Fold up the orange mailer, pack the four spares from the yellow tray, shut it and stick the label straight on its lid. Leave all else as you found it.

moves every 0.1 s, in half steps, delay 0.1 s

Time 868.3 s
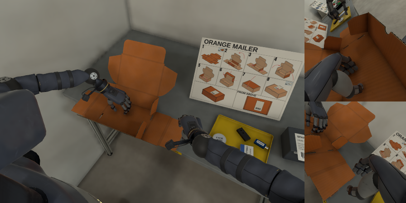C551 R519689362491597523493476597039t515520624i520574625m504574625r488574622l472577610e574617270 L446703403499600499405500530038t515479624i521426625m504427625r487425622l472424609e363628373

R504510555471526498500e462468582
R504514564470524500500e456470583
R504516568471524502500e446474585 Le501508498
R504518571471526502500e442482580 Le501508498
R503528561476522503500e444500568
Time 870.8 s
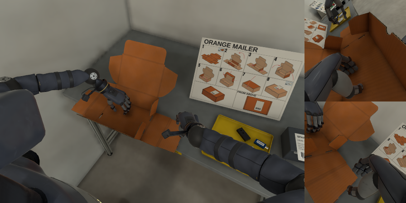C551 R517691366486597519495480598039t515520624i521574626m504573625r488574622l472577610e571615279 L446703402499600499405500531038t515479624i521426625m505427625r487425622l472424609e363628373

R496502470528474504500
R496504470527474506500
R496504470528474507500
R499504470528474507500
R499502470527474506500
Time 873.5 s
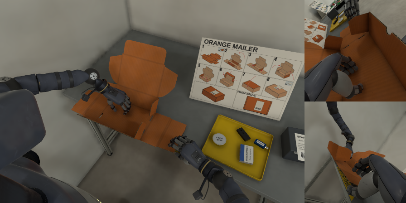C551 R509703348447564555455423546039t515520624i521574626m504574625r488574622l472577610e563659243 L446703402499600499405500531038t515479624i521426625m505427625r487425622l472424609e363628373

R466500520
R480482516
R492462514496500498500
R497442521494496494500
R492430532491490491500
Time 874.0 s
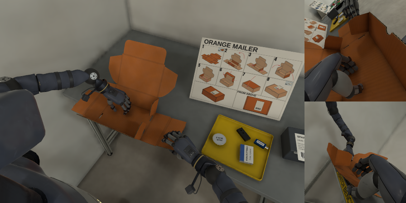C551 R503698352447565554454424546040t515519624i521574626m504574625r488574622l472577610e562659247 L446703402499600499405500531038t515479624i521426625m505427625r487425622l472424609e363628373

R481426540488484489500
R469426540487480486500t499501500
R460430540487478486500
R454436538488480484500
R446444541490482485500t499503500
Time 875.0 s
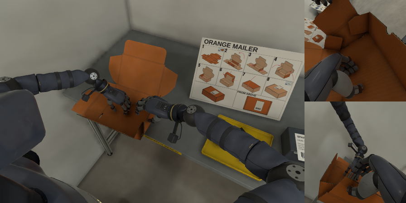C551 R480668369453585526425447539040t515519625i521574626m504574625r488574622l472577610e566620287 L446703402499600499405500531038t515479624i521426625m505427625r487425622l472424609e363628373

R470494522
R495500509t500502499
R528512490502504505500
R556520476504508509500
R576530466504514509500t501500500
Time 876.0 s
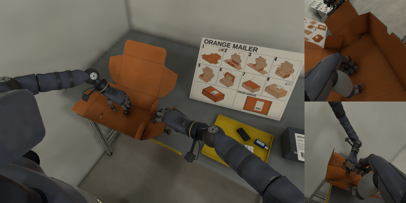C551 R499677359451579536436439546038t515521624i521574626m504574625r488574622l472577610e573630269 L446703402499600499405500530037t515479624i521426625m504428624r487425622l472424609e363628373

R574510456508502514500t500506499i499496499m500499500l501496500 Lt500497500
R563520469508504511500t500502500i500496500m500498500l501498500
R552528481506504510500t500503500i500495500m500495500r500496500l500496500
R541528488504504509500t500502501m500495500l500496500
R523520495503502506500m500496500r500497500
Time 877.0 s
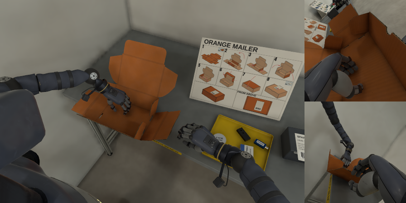C551 R518682348443569545445428542018t516531623i521564625m504566625r488567622l473570610e573639247 L446703402499600498405500530037t515479624i521426625m504427624r487425622l472424609e363628373

R508492589517498502500
R509490608521498503500t500499500
R505494608521498503500t500499500
R486510588515498502500
R466528566509500500500
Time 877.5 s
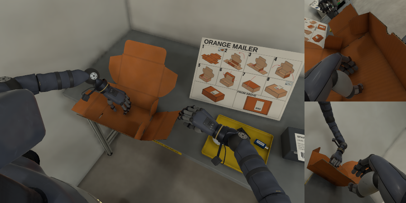C551 R519679370441560554446421529024t515527624i521566625m504566625r488567622l473570610e568646264 L446703402499600498405499530037t515479624i521426625m504428624r487425622l472424609e363628373

R461534542
R465532526
R481520514
R493510508500500500500 Lt500496500
hold
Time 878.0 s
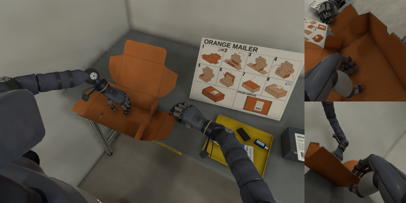C551 R512685378441558556446420526024t515527624i521566625m504566625r488567622l473570610e561652274 L446703402499600498405500530037t515479624i521426625m504427624r487425622l472424609e363628373

R500502504t500504500i500497500m500496500r500496500l500496500
Rt500504499i500499500m500499500l500495500
Rt501514496i499494498m500497499
Rt500502500i500499500m500499500
Rt501508498i500495499m500497499 Lt500497500
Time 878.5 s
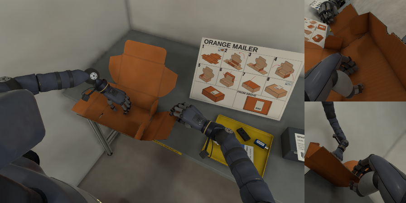C551 R512685378441558556446420526012t516536622i521562624m504564625r488563622l473565610e560652274 L446703402499600498405499530037t515479624i521426625m504427624r487425622l472424609e363628373

Rt501513496i500492498m500495499
Rt502515495r500496500l500496500
Rt502520491i499489496m500493498
Rt503520490i499487495m500494498r500495500l500495500
Rt503520489i499485494m501493497r500496500l500496500
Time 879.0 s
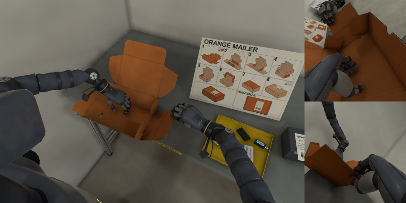C551 R512685378441558556446420526000t516545620i520558623m504559624r488560622l472561610e560652274 L446703402499600498405499530037t515479624i521426625m504427624r487425622l472424609e363628373

Rt503520489i500485494m501492497r500494498
Rt503521489i500484494
Rm500492497r501494498l500498500
Rt503523488i499484494m500492497r501495498
Rm500492497l500498500
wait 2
R500504504
hold
R500504504
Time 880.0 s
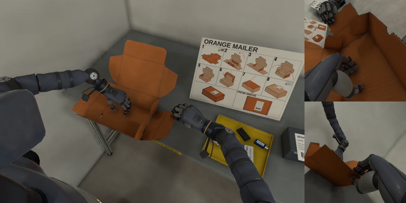C551 R512685378441558556446420526000t516544621i521556624m504557624r488557622l472556610e561652274 L446703402499600498405499530037t515479624i521426625m504427624r487425622l472424609e363628373

R503506504
hold
Ri498483492m501492496
hold
hold
L493510501
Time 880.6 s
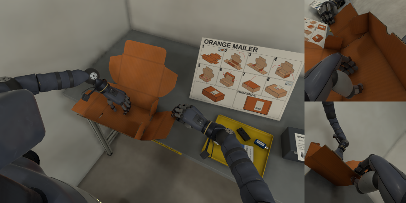C551 R512686377440558556446420526000t515544621i517556624m505557624r488557622l472556610e560652274 L446703402499600499405499530037t515479624i521426625m504427624r487425622l472424609e363628373

L493488501496496503500
Rt504524487r500497499 L493470505488486500500t501500500i500501500e488480498
R500498500 L493456505482478499500t500503500i500499500m500499500l500499500
R511498492501502498500 L491458504479474500500t500505501i500498501m500498501r500499500
R525498488 L491466504478472502500i500498501l500498500
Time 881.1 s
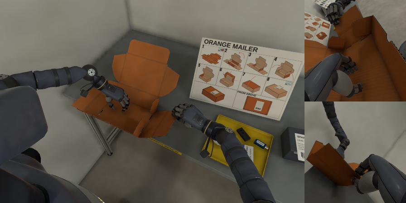C551 R512686378441558556446420526000t515544621i516556624m505556624r488556621l472556610e561652274 L444698403498600491402501522035t515477624i521427625m504427625r487425622l472424609e361625373

R539498483499502497500 L492474507478472502500t500503500
R550498480497504496500 L492476507478472502500i500499500m500499500r500499500
R555498475 L490474506478472502500
R557498472499504497500 L490474506477472501500t500501500i500499500m500498500r500499500l501499500
R557498472i503482492r500499500 L490474506478474502500t500501500
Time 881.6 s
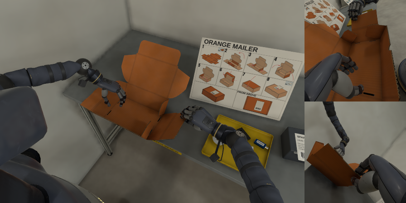C551 R523685374443560557445421528000t515544621i516556624m505556624r488556621l472556610e564649269 L442690404502596471400501496042t515482624i521425626m504425625r487424622l472422609e358622372

R557498472498502499500 L493478505478474502500l500499500
R557498472498502499500 L494486503
R555498471 L497496501496494500500
R554500468498502499500
R554500468
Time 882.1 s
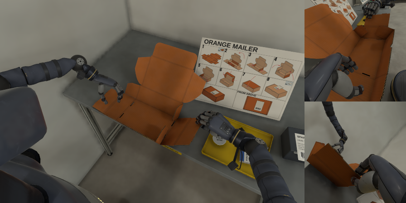C551 R538685366445561557445422530000t515544621i516556624m505556624r488556621l472556610e568646262 L440685404507591459402498479044t515483624i521424626m504423626r487423622l472421609e356621371

R554500468
R553500470
R550500471499502497500i503481491
R545500472
R538500477
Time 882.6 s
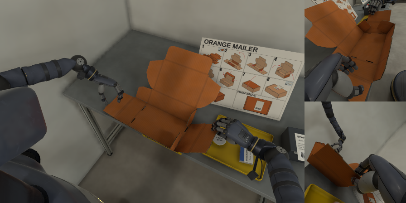C551 R552684358447562558444423531000t515544621i518556624m505556624r488556621l472556610e570644257 L440686404507591459402498479044t515483624i521424626m504423626r487423622l472421609e356621371

R528500483t503525487i498484493m499492497l500499500
R516500493
hold
Rt503525487i501480491l500499500
Ri501478490
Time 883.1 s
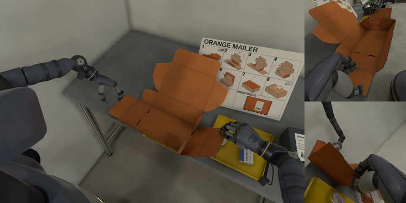C551 R558684354447562558444423531000t516545621i518557624m503556624r488555621l472555610e571643255 L440686404507591459402498479044t515483624i521424626m504423626r487423622l472421609e356621371

hold
hold
R498500499t502526486i498483492
R499498497
R500498496
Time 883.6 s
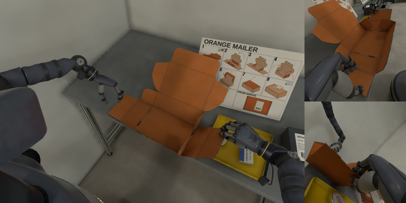C551 R558684354447562558444423531000t518544622i524556625m503555624r488556621l472554610e571643255 L440686404507591459402498479044t515483624i521424626m504423626r487423622l472421609e356621371

R499498497
hold
hold
R502500501500498500500t500527486i496484493r500500501
R502500501500494500500
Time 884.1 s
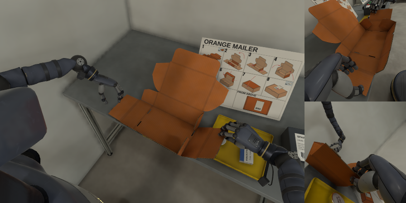C551 R558684353447562558444423531000t518544622i524556625m503555624r488556621l472554610e571643255 L440686404507591459402498479044t515483624i521424626m504423626r487423622l472421609e356621371

R503500504500492500500
R503500504500492500500i497481491m501492496r500498499
R504500502498494499500t500525486r501494497
R502500501498494499500
hold
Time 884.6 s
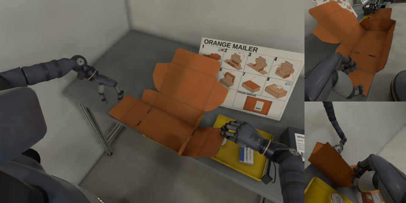C551 R559684354444562555442423528000t518545622i522557625m503556624r488555622l472554610e570643259 L440686404507591459402498479044t515483624i521424626m504423626r487423622l472421609e356621371

R500500500500498500500i498480490r500498499
hold
hold
Rt500525486i501478489
hold
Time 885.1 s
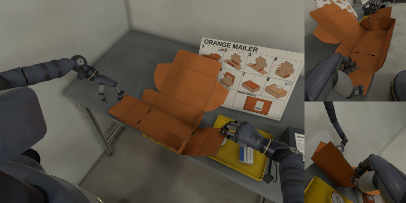C551 R559684354443562554442423527000t516545622i518557625m503555624r488554621l472554610e570643260 L440686404507591459402498479044t515483624i521424626m504423626r487423622l472421609e356621371

L501500503502498501500m500501500l500501500
R498500499500502500500 L511506517505488507500
R498500499500506500500i498479490r500499500 L524510531511476513500t500499500r500501500
R497500496500508500500 L531512540515472515500e518484512
R497502496500506500500 L531512540516470513500i500501500e520484513
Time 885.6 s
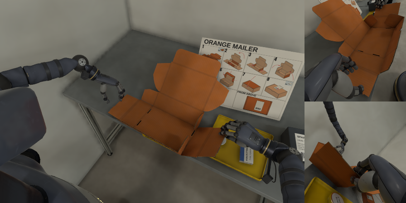C551 R558684354444562555442423528000t517545622i522557625m503555624r488554621l472554610e570643259 L443687408506593463405495471043t515482624i521424626m504424625r487424622l472422609e358621372

R497502496500506500500 L531512540516470513500m500501500e525484516
R497500496500506500500 L528512541516470516500i500502500r500501500l500501500
L530512541516470516500t500499500i500501500
R500498500500502500500 L531512540516470516500i500501500l500501500
L531518540517470514500m500501500
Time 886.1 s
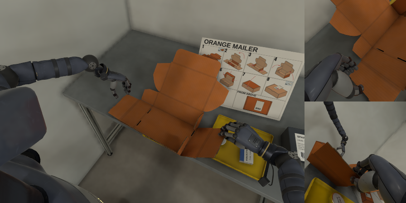C551 R558684353447562558444423531000t517544622i523556625m503555624r488555622l472554610e571643255 L450690419502597477417488445041t515482624i521426626m504425625r487425622l472423609e366617376

L529526539516472513500t500499500
L518542526510482510500
L508550514506490506500
R500500500 L503546504
L499534497
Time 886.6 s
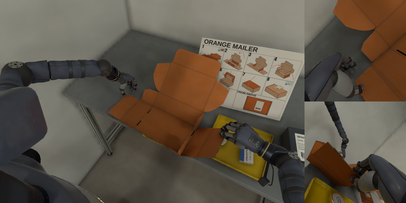C551 R558684353447562558444423531000t517544622i523556625m503555624r488555622l472554610e571643254 L456699427495599487431488428040t515481624i521426626m504426625r487425622l472423609e376618380

L493520492500498500500
L491506484500496500500e489494499
L487504477500496500500e484492496
Rt499526485m502491496 L487504474500496500500m501499500e481494494
L485504473497496501500
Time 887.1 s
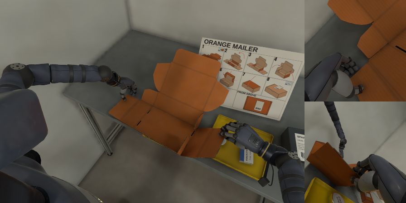C551 R558684353447562558444423531000t517544622i523556625m503555624r488555622l472554610e571643254 L455703425496599488433489427039t515480624i521426626m504426625r487425622l472423609e375619380

L484504475497494501500
L486504476499494502500
L488504480499496502500i500500499
L492504486
hold
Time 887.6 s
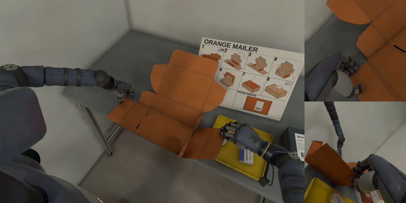C551 R558684353447562558444423531000t517544622i523556625m505556625r487556622l472554610e571643254 L452703419497599488436489424040t515480624i521425626m505426625r487425622l472423609e371619378

Lm499500501
Li500501500
Rt498521490i497484493m500493497r500498499
Rt499507497i499495498m500498499r500499500 Lm500500501
Rt500499500i500501500m500501500r500501500l500501500
Rt500498500i501502500m500502500r500502500l500503500
Rt500497500i501503500m500503500r500504500l500504500
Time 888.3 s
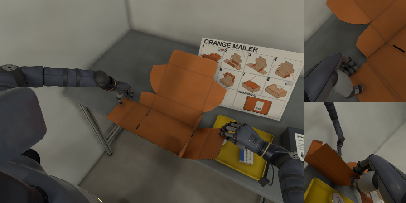C551 R558684353447562558444423531001t517542622i523558625m505557625r487557622l472555610e571643254 L452703419497599488436489424040t515480624i521426625m504426625r487425622l472423609e370619378

Ri501503500m500503500l500504500
Rt500498500
Ri499500500
Rt499495500i499503500m500504500r500506499l500506500
Rt499492501i499504500l500507500
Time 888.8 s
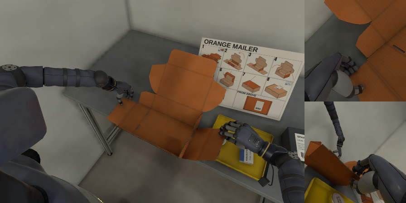C551 R558684353447562558444423531007t517538622i523560625m505561625r487561622l472560610e571643254 L452703419497599488436489424040t515480624i521426625m504426625r487425622l472423609e370619378

Rt498492501i499504500m499504500l501507500
Rt499494501i499502500
Rt499493501i499504500m499504500r500503500l500505500
Ri499504500m500504500r500503500 Lm500501500
Rt500496501
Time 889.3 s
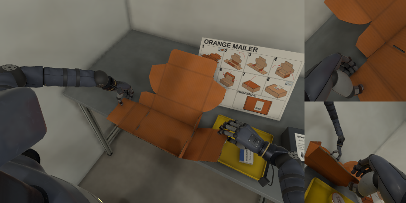C551 R558684353447562558444423531023t515528624i522566625m504566625r487567622l473569610e571643254 L452703419497599488436489424040t515480624i521426625m504426625r487425622l472423609e370619378

hold
R501498498t500499500
R512486486 Lm500500501
R522470473498500499500 L496498498
R522452464487502495500 L498476499m500499501
R511442463476504489500 L501452503497498496500t500501500i500499500m500499500
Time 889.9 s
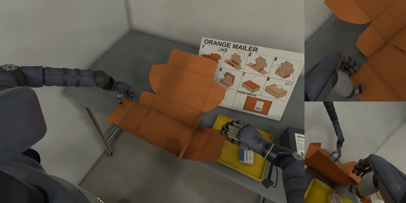C551 R561680349448564557444424533028t515525624i521568625m504569625r487569622l472570610e574638249 L451703418496599488437488424039t515480624i521426625m504426626r487425622l472423609e370618378

R499444470469506485500 L508446514493496484500
R487454477466506483500 L514460524487496474500m500499499r500499500l500499500
R477460487467504482500 L519478531483494468500
R466466500469504481500 L520492534484494466500t500501500i500499501m500499500
R445476517471502477500 L520496534484494466500m500499500
